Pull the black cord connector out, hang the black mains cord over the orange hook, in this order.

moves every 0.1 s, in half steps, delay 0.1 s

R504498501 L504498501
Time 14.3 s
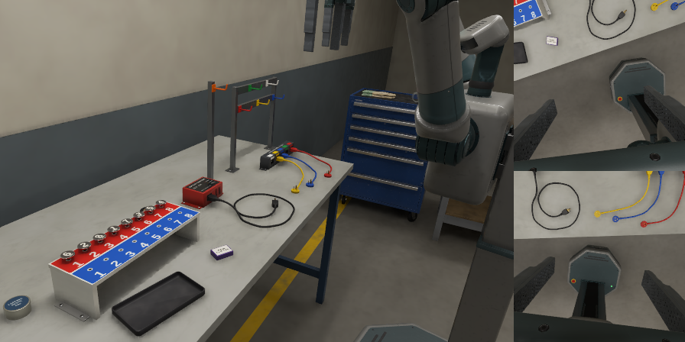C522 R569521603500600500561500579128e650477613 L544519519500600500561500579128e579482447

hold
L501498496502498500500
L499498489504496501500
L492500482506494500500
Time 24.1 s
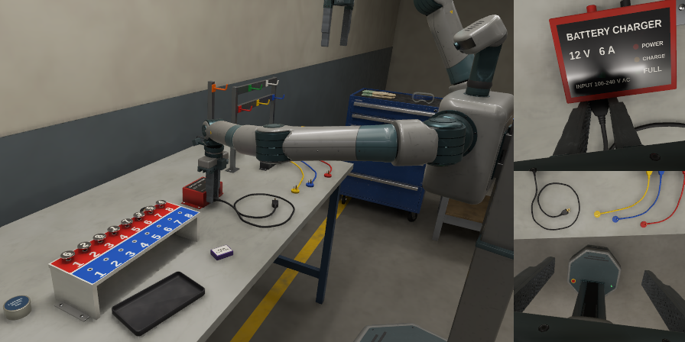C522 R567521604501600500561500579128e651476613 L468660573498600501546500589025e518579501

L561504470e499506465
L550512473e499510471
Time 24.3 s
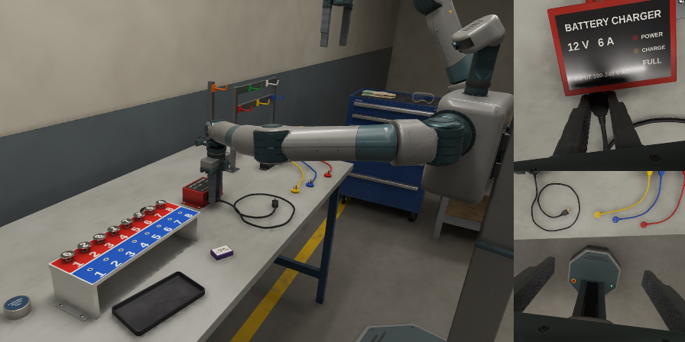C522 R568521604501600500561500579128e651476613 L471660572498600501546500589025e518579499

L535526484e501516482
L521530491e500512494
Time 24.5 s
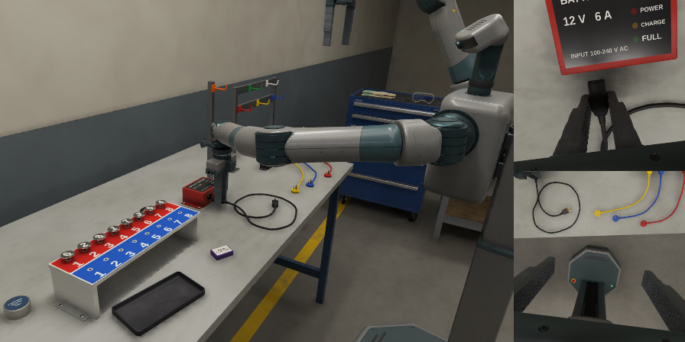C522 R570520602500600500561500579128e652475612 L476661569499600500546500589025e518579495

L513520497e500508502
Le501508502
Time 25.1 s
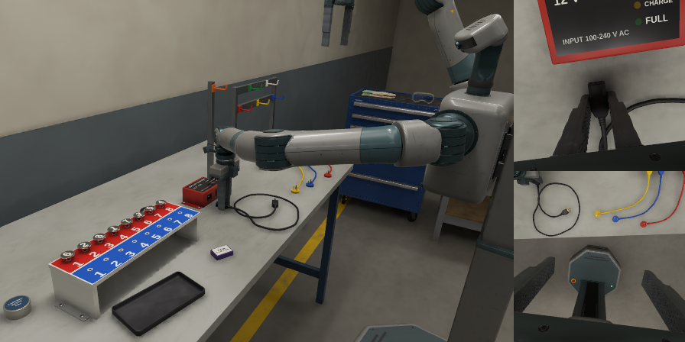C522 R569521603500600500561500579128e651476613 L479665568500600500546500589025e518581493

L502498500500500500513
hold
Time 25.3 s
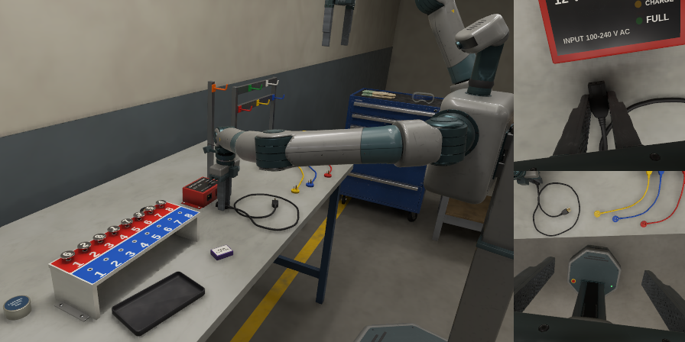C522 R569521603500600500561500579128e651476613 L479665568500600500546500589025e518581493

hold
hold
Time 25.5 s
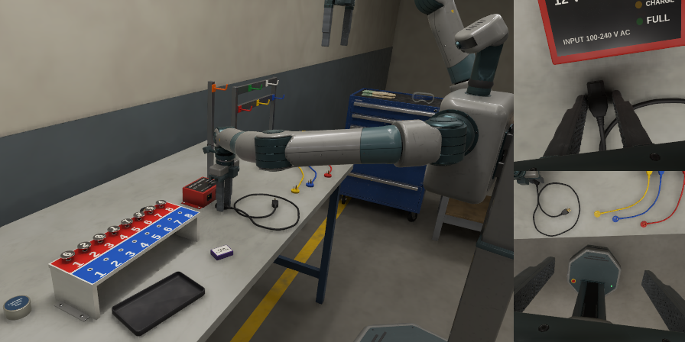C522 R568521603500600500561500579128e651476613 L479665568500600500546500589038e518581493

L502494500
L502478500
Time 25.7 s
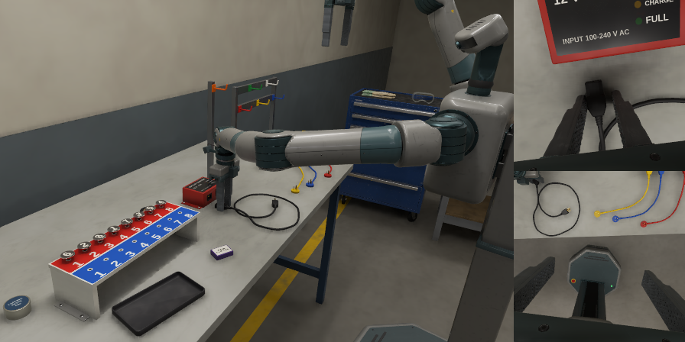C522 R569521603500600500561500579128e651476613 L479665568500600500546500589038e518581493

L504456501
L513428505
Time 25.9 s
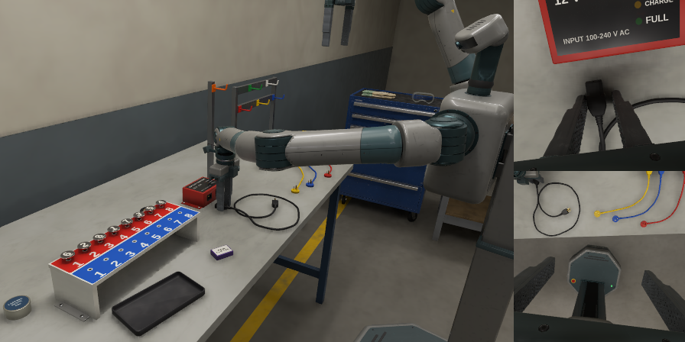C522 R569521603500600500561500579128e651476613 L479664568500600500546500589038e518581493

L526410511500502500500e496456499
L556414524500504500500
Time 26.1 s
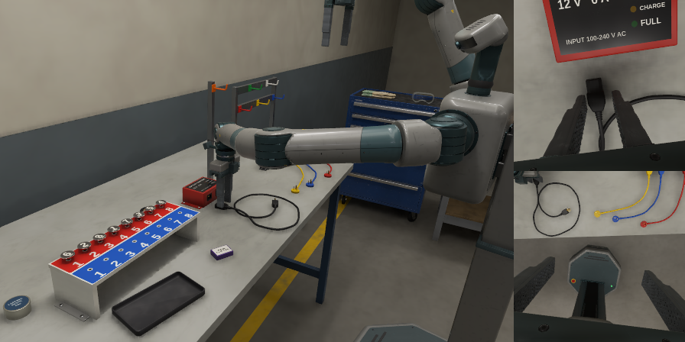C522 R568521603500600500561500579128e651476613 L479660568500600500546500589038e517578492

L584432536500508500500
L608462546498510500500
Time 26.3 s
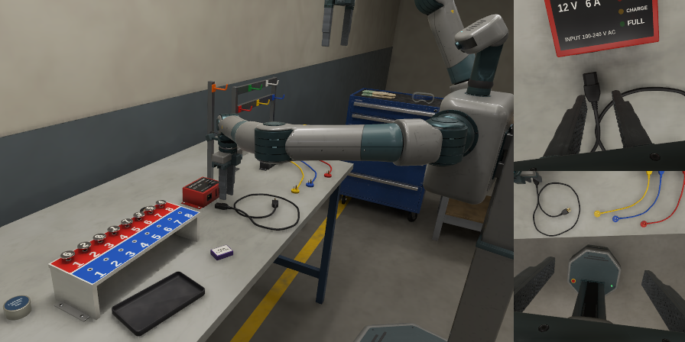C522 R569521603500600500561500579128e651476613 L484650570499600500547500588038e517573492

L621482553498514500500
L626494557499516498500e501496535
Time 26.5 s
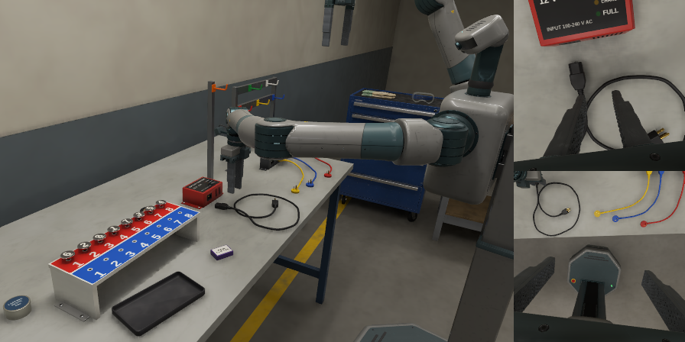C522 R569521603500600500561500579128e651476613 L490648573499600500549500587038e517572492

Re492506500 L628498557500516498500
L628500555500516498500
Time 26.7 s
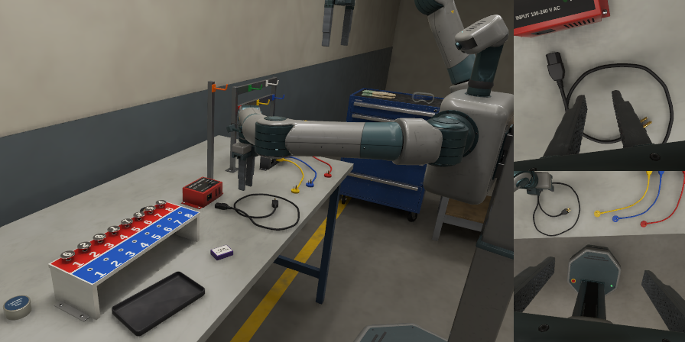C522 R569521603500600500561500579128e651477612 L500647578499600500553501585038e517572494

L628498555500516498500
L626500555500516498500
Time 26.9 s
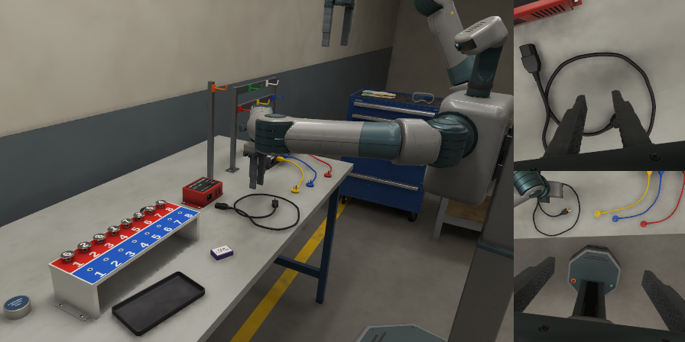C522 R568521603500600500561500579128e651477612 L510647582499600500557500582038e517571498

L621500553500516498500
L602500544500514500500
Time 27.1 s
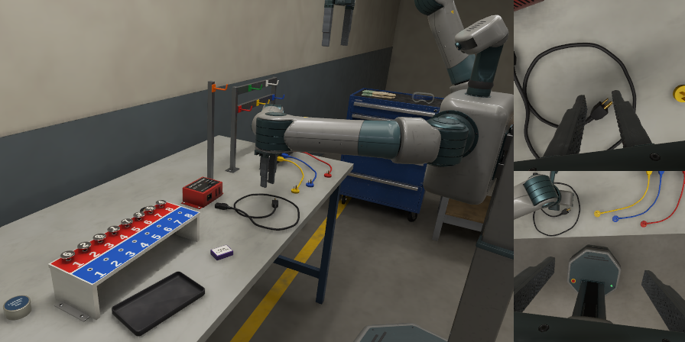C522 R569521603500600500561500579128e651476612 L520648587499600500560500580038e518572502

L578498534500510500500
L547498520
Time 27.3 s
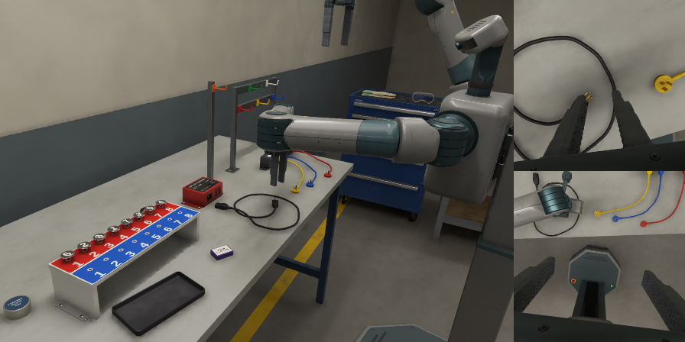C522 R569521603500600500561500579128e651477612 L529648591500600500564500577038e518572507

L524498510
hold
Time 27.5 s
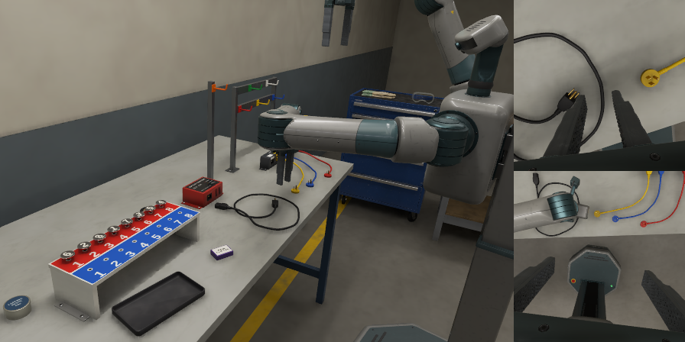C522 R569521603500600500561500579128e651477612 L534648594499600500565500576038e519572510

L504498499
hold
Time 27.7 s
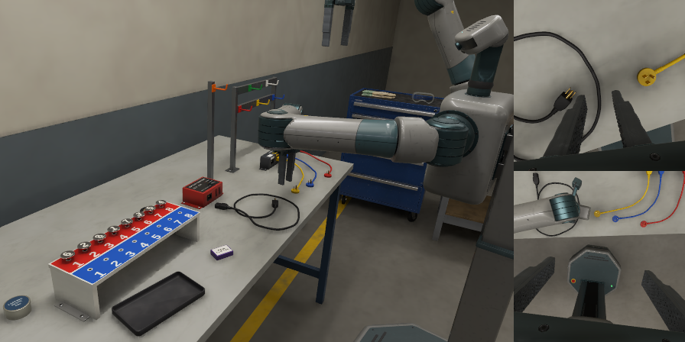C522 R569521603500600500561500579128e651477612 L535648594500600500566500576038e519573511

hold
L502518500500498500500
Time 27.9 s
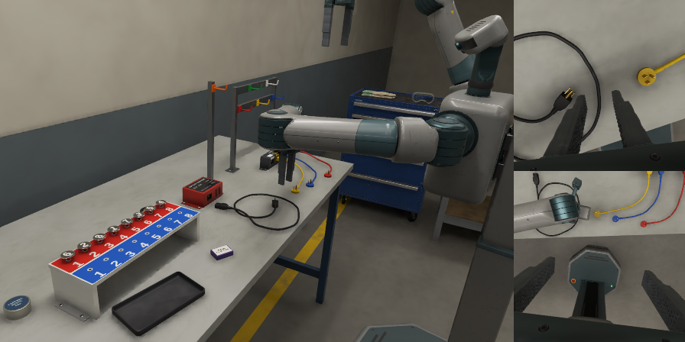C522 R569521603500600500561500579128e651477612 L535648594500600500566500576038e519573511

L500540500500496500500
L498564500498494500500
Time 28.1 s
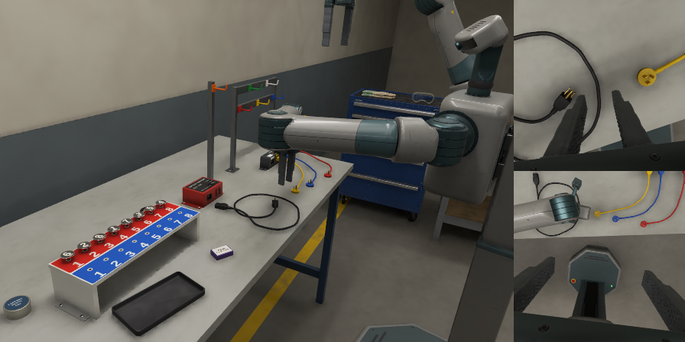C522 R569521603500600500561500579128e651477612 L535649594500600500565500576038e519573511

L498574501500492500500
L498574501500492500500
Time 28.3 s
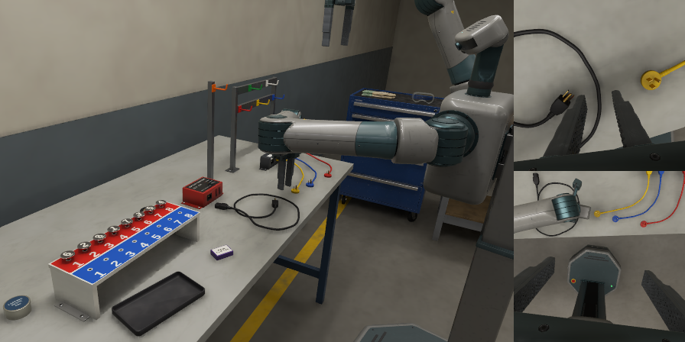C522 R569521603500600500561500579128e651477612 L535655594500600500564500577038e519576511

L498564500e505534505
L500542500500496500500
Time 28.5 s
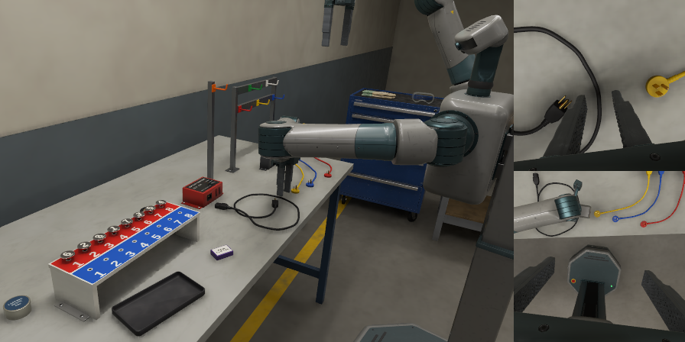C522 R568521603500600500561500579128e651477612 L534661594500600500562500578038e520580511

hold
L502506500
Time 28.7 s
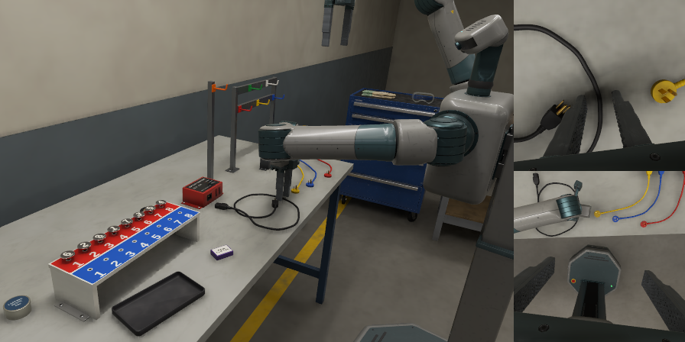C522 R568521603500600500561500579128e651476612 L534665594500600499561500579038e520582512

L502500500
hold
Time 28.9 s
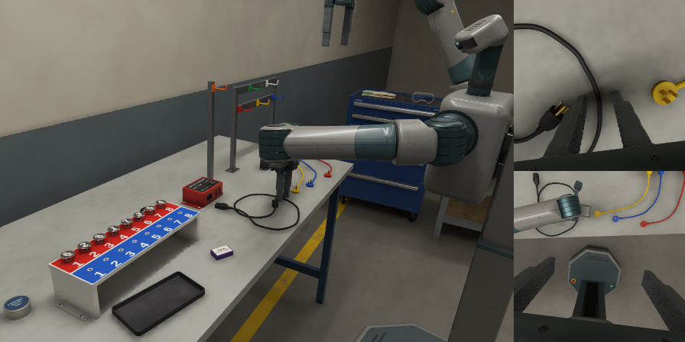C522 R569521603500600500561500579128e651476612 L534665594501600499561500579038e520582512

hold
L502498500500500500462
hold
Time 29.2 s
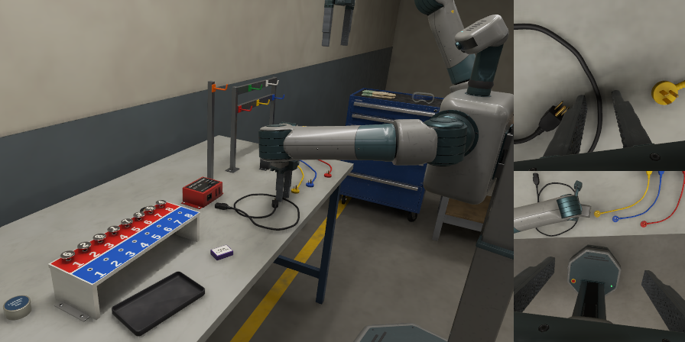C522 R569521603500600500561500579128e651476612 L534665594501600500561500579038e520582512

hold
hold
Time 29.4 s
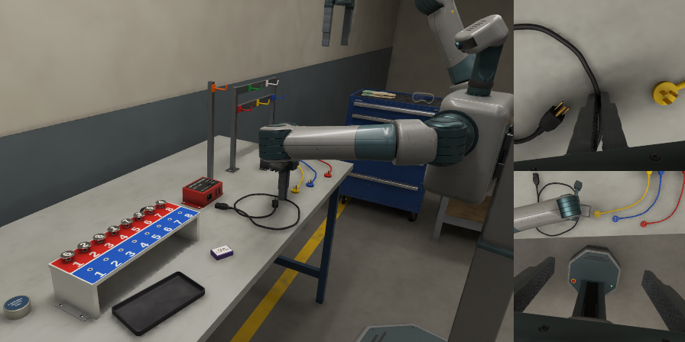C522 R569521603500600500561500579128e651476612 L534665594501600500561500579006e520582512

L502488500500504500500
L500472500500510502500
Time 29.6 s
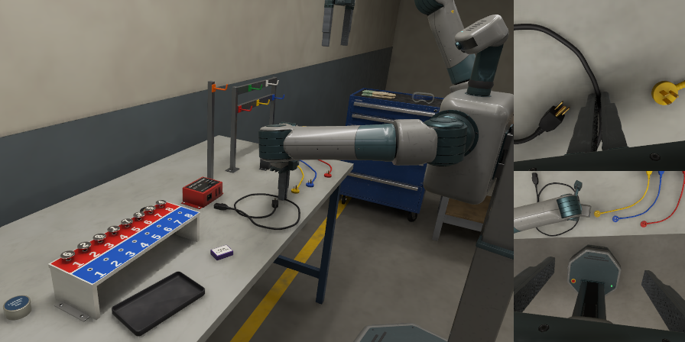C522 R569521603500600500561500579128e651476612 L534665594501600500561500579006e520582512

L498450501499520504500
L495428503497530503500
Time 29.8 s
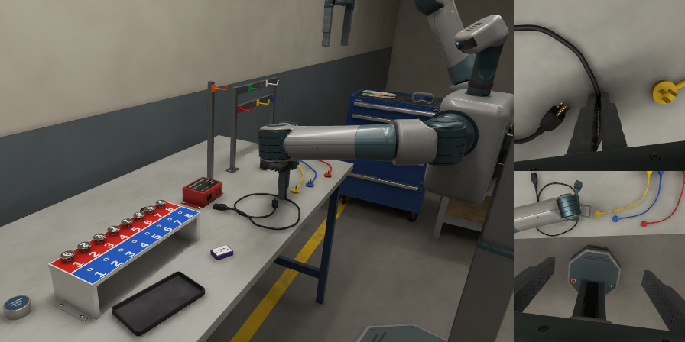C522 R569521603500600500561500579128e651476612 L534664594501600500562500578006e520581512

L493412502497538503500
L491402504495542505500
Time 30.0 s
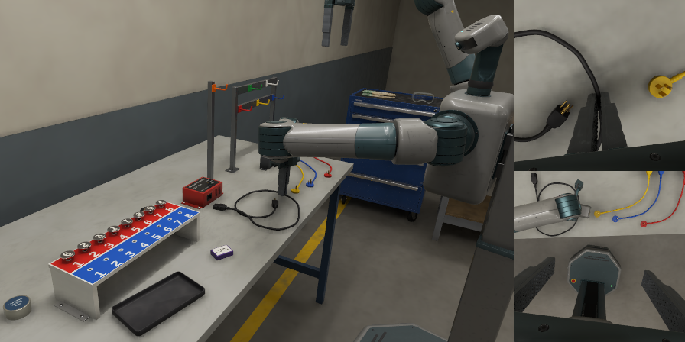C522 R568521603500600500561500579128e651476612 L533659594499600499568501573006e520579512

L489400503495544505500
L486400505497544505500e502438515
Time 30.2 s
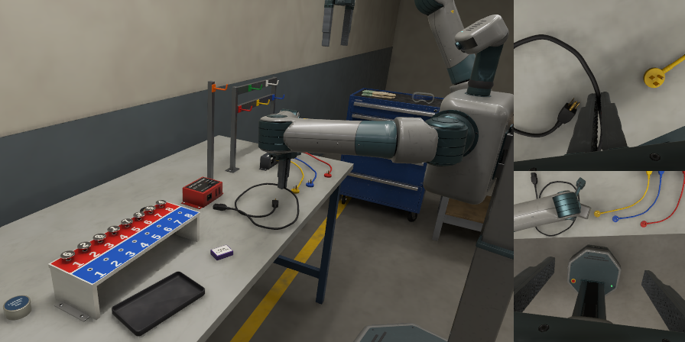C522 R569521603500600500561500579128e651476612 L532650594498600498578503563006e519572513

L483400508497544505500e503436511
L479400509499544506500
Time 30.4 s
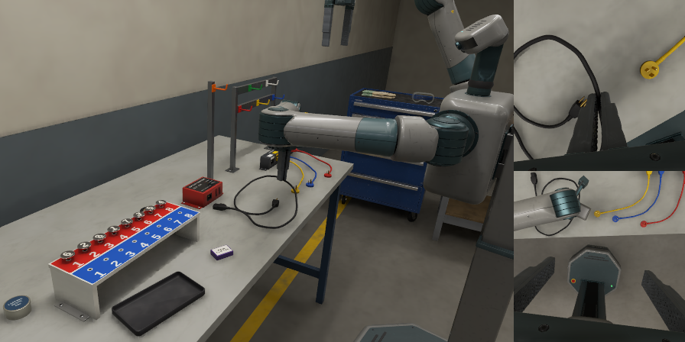C522 R569521603500600500561500579128e651476612 L531643595497600497584504555006e519569513

L477402509499544506500
L475402510499544506500
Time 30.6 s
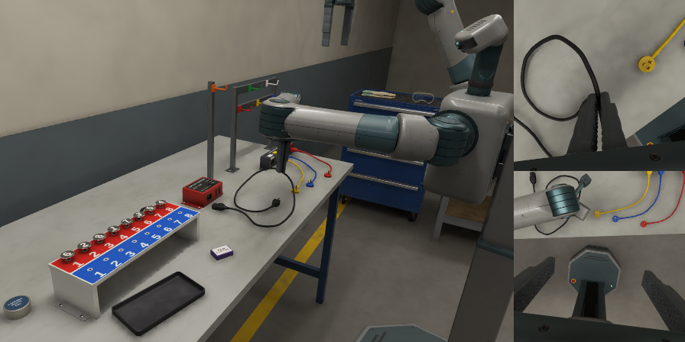C522 R569521603500600500561500579128e651476612 L529636595495600497590506544006e520564513

L470402513498544508500
L467402516498544508500
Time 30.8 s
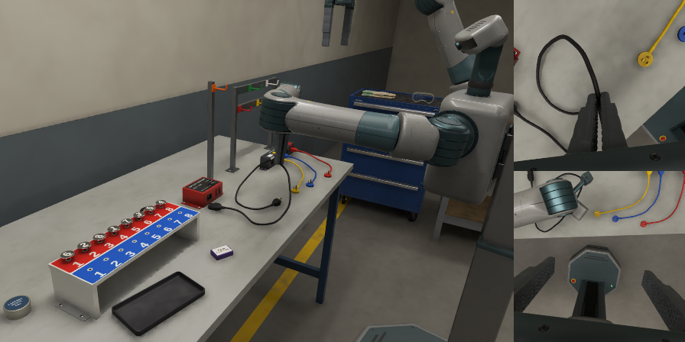C522 R569521603500600500561500579128e651476612 L527628596493600498594507532006e520560513

L462400519498546508500
L457402522499548506500e512450511
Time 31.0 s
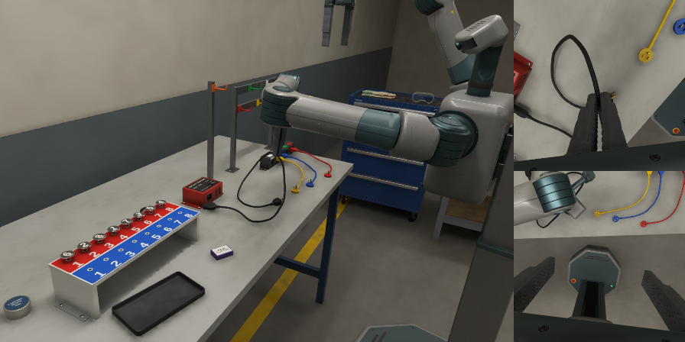C522 R569521603500600500561500579128e651476612 L523618598490600498598510517006e521554515

L452400525500548506500
L449404524502548509500
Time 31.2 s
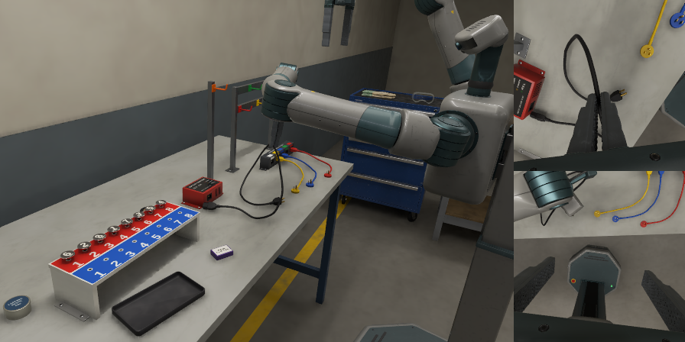C522 R569521603500600500561500579128e651476612 L521612599489599499599511507006e521552515

L446404526502548509500
L444406527502548509500
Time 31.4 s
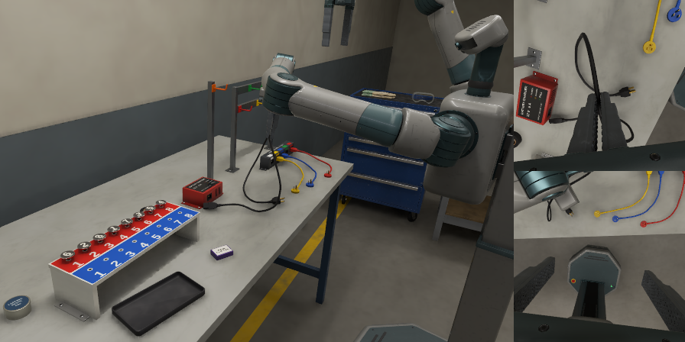C522 R569521603500600500561500579128e651476612 L516604601488599501599512493006e522547516

L443406529502548507500
L446408527502548507500
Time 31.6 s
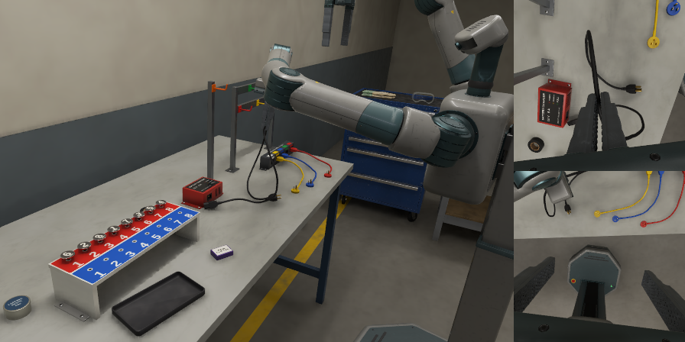C522 R569521603500600500561500579128e651476612 L511596603486599503597514480006e523544517

L453414523502542507500e517462521
L464422520504532507500
